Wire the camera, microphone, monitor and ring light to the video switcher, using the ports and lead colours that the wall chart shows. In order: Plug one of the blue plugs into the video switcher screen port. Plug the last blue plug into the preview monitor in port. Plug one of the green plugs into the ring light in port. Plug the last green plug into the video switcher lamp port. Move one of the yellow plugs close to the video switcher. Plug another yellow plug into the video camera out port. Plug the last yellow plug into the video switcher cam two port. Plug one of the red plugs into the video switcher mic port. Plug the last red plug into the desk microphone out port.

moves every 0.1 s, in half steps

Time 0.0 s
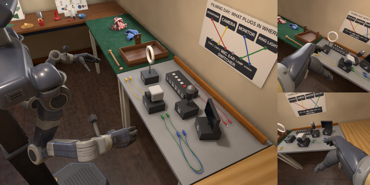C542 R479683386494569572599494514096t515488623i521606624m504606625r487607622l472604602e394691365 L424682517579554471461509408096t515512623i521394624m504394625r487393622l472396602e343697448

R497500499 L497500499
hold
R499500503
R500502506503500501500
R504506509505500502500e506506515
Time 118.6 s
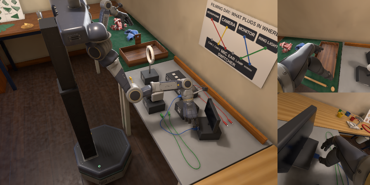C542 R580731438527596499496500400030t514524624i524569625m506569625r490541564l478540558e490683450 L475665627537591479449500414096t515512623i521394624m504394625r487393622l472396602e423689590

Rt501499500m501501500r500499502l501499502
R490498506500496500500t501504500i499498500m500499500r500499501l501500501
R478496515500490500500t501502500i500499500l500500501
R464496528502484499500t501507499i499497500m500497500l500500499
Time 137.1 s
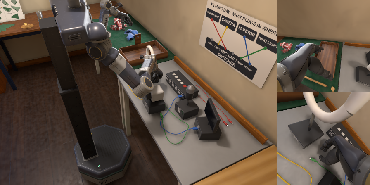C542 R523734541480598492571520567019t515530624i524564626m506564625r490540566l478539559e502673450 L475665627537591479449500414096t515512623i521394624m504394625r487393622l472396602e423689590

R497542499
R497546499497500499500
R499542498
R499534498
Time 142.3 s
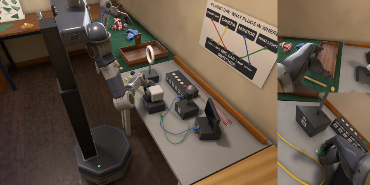C542 R514752532495600508574498567014t515531624i523560625m506561624r490540564l479539558e479684435 L475665627537591479449500414096t515512623i521394624m504394625r487393622l472396602e423689590

Rt505540480r500500497
Ri498479490r500500497l500500498
R499498498i498478491r500500497l500500498
R499488498i497479491m500483492r500500497l500501498
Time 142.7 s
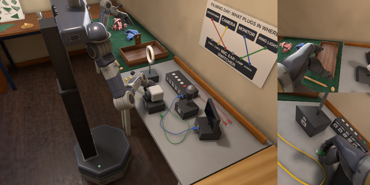C542 R514751532494600508574499567014t514532624i522560625m506561624r490540561l479539555e479684435 L475665627537591479449500414096t515512623i521394624m504394625r487393622l472396602e423689590

R498474501500502500500
R495460504500506500500r500501497l500501498e506496500
R490446508498510501500e503504507
R485436517496516502500i493482492m496481490l500501498e493516525
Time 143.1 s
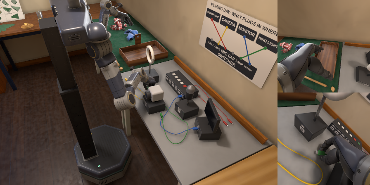C542 R513742534494600508578500563013t513532624i527558625m509562625r490541558l479541552e479684435 L475665627537591479449500414096t515512623i521394624m504394625r487393622l472396602e423689591

R478432526494524502500t508539480r499501499
R475434530495530504500
R473440530495534504500i498479490r500501499l500501499
R471454529495536504500i499477490m502484492r500501499e477528576
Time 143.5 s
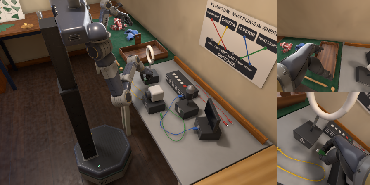C542 R508728540493600506590504542013t517532624i517561625m503559624r490542557l478542551e474691448 L475665627537591479449500414096t515512623i521394624m504394625r487393622l472396602e423689591

R467474524495536504500
R465494521497534503500t501538481i504475489r500501499
R466508518500534500500t498537481
R466516516502536499500
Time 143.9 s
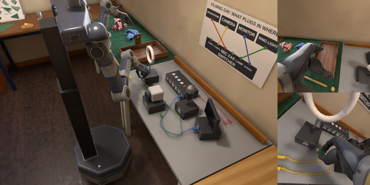C542 R501727545493600506598506517013t520532624i519561626m506559624r490543556l478542551e472694460 L475665627537591479449500414096t515512623i521394624m504394625r487393622l472396602e423689591

R465520514503536501500
R465522514500536500500t497538481i500476489
R466522516500536500500
R466522518503536501500i498477490
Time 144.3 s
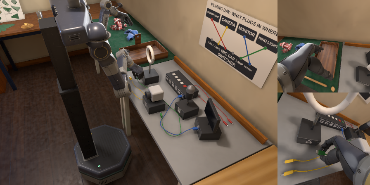C542 R493732549495599509599506489012t510533623i526557624m508563625r490543556l478542551e473693469 L475665627537591479449500414096t515512623i521394624m504394625r487393622l472396602e423689591

R467520515503536501500i495482493m498480490
R473518513500536500500t510537482i496486494m497477488
R482516514501536497500t514536483i498485493
R491514515501536497500t517535483
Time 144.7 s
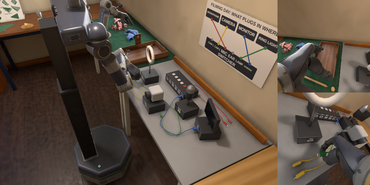C542 R489737553499599511592505462008t503536622i525555624m511561625r490543556l478542551e475692480 L475665627537591479449500414096t515512623i521394624m504394625r487393622l472396602e423689591

R498512512501534497500t519534483m494478488
R504510509499534498500
R506508510499536498500t520535483
R507508512500536496500t518536482i495484493m500480489
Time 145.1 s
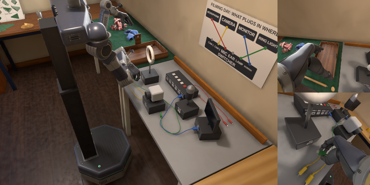C542 R490739556504599510579503438011t512533624i526558625m504560624r490543556l478542551e476689490 L475665627537591479449500414096t515512623i521394624m504394625r487393622l472396602e423689591

R507510512500536496500m501482491
R506508510499536498500t509538480i494481491m501485492
R506508510499536498500t501534483i493479492m501488495
R506510510498536496500t499529487i494480493m501490496
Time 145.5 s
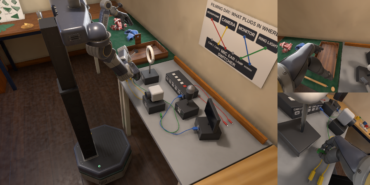C542 R492741559509599507558501419003t521540622i523562626m504554622r490543556l478542551e475685499 L475665627537591479449500414096t515512623i521394624m504394625r487393622l472396602e423689591

R506510510498536496500t498526489i497480493m501492497
R506508510499532498500t497525488i498478491m500490495
R506506509497528499500t497525489i497478492m500490496
R505504507497522499500
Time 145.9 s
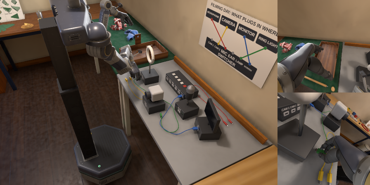C542 R493743561512599503538498407006t521537624i525561627m505555624r490543556l478542551e473679509 L475665627537591479449500414096t515512623i521394624m504394625r487393622l472396602e423689591

R502502504500516500500t498527488m500490495
R500500500
R501500497502502499500t498530487i494479492m499488494
hold
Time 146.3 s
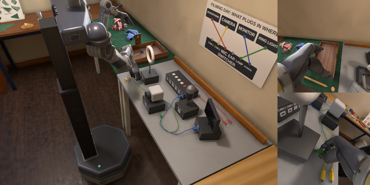C542 R494744562512599503533499405008t519535625i525561627m504555624r490543556l478542551e472677512 L475665627537591479449500414096t515512623i521394624m504394625r487393622l472396602e423689590

hold
hold
hold
hold
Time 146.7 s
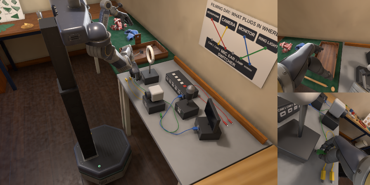C542 R494744562512599503533499406010t518534625i525561627m504555624r490543556l478542551e472677512 L475665627537591479449500414096t515512623i521394624m504394625r487393622l472396602e423689591

R501498497
hold
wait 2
R500498496
R501498493 B499502500
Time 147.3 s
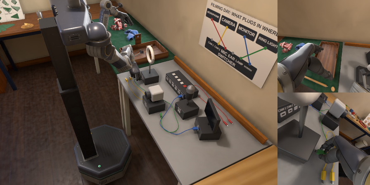C542 R494744562512599503533499406010t518533625i525562627m504555624r490543556l478542551e472677512 L475665627537591479449500414096t515512623i521394624m504394625r487393622l472396602e423689591

R503498492 B499504500
R505498491 B498505500
R508500488 B498506500
R510500483e515504489 B497508500
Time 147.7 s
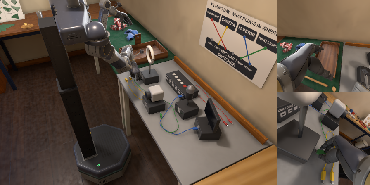C542 R494744562512599503533499406010t518533625i525562627m504555624r490543556l478542551e472679512 L473665629537591479449500414096t515512623i521394624m504394625r487393622l472396602e421689592

R514498481 B497510500
R516498481 B496511500
R516500481 B496512500
R519500477 B496514500
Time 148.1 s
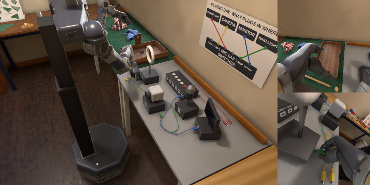C542 R494744562512599503533499406010t518533625i525562627m504555624r490543556l478542551e471680511 L469665633537591479449500414096t515512623i521394624m504394625r487393622l472396602e418689596

R519498477 B495514500
R521498476 B495514500
R521498472 B495515500
R521498472499502498500 B495516500
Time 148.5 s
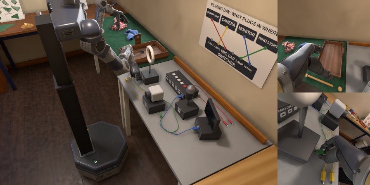C542 R494744561512599503533499405010t518533625i525562627m504555624r490543556l478542551e469683511 L464665638537591479449500414096t515512623i521394624m504394625r487393622l472396602e413689601

R521500476 B495515500
R521500476 B495514500
R521500476 B495514500
R518500475 B495514500
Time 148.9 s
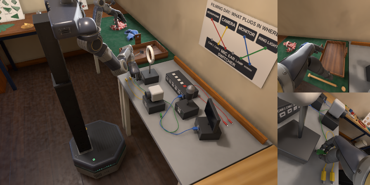C542 R494744562513599502532498405010t518533625i525562627m504555624r490543556l478542551e465684511 L460665643537591479449500414096t515512623i521394624m504394625r487393622l472396602e409689606

R517498478 B496513500
R516498481 B496512500
R514498481 B496511500
R512500482 B497509500
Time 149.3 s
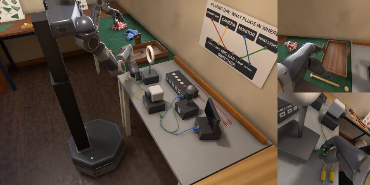C542 R494744562513599502532498405010t518533625i525561627m504555624r490543556l478542551e462686512 L456665647537591479449500414096t515512623i521394624m504394625r487393622l472396602e405689610

R511500485 B498508500
R510498487 B498506500
R505498491 B498504500
R502500495 B499503501
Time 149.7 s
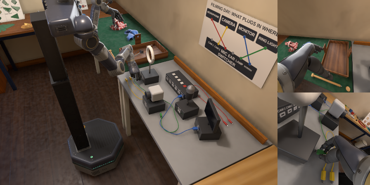C542 R494744562513599502532498405010t518533625i525561627m504555624r490543556l478542551e460686512 L454665649537591479449500414096t515512623i521394624m504394625r487393622l472396602e403689612

R500500496
hold
hold
hold
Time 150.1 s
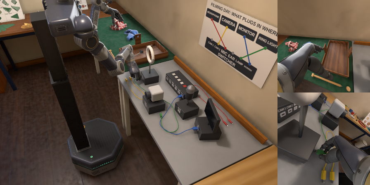C542 R494744562513599502532498405010t518533625i525561627m504555624r490543556l478542551e460686513 L454665649537591479450500414096t515512623i521394624m504394625r487393622l472396602e402689612

hold
hold
R497500497504502494500
R497500497507504486500
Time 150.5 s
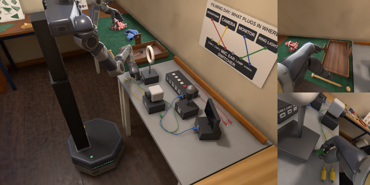C542 R494744562516599504531499405010t518533625i525561627m504555624r490543556l478542551e460687512 L454665649537591479450500414096t515512623i521394624m504394625r487393622l472396602e402689612

R494502496511506478500
R491502495514506471500
R491504495515506468500
R492504497515506468500
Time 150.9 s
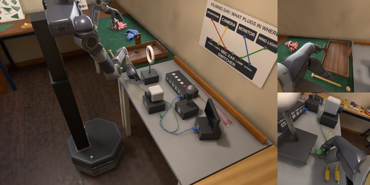C542 R493744562537592512527502404010t518533625i525561627m504555624r490543556l478542551e455690508 L454665649537591479450500414096t515512623i521394624m504394625r487393622l472396602e402689612

R492502497511506474500
R495502498508504482500
hold
R498500496501500497500
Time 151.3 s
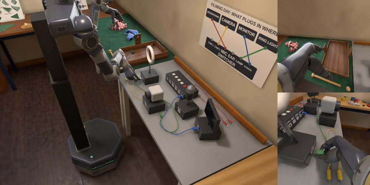C542 R493745562548587515525504403010t518533625i525561627m504555624r490543556l478542551e453691506 L454665649537591479450500414096t515512623i521394624m504394625r487393622l472396602e402689612

hold
hold
R504498498e495500504
R506500500498502501500e495500509
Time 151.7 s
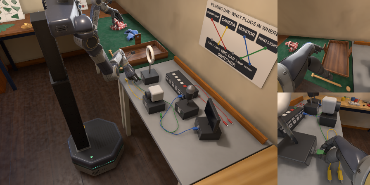C542 R494745562548586515525503403010t518533625i525561627m504555624r490543556l478542551e452691506 L454665649537591479450500414096t515512623i521394624m504394625r487393622l472396602e402689612

R506502500e497500510
R509500501e499498507
R510498503e500496506
R509498501
